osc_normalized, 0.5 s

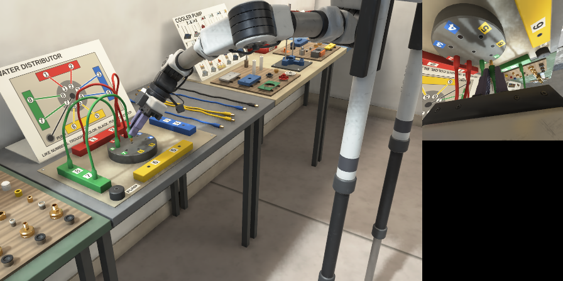R 649 460 94, 20 63 -75, -96 28 -2, 12. Base. Camera -303 1047 641, 64 -61 -47, -70 -72 -2

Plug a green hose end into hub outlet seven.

[0.023, 0.077, -0.046, 0.078, 0.007, -0.050, 0.99, 0.000, 0.000, 0.000]
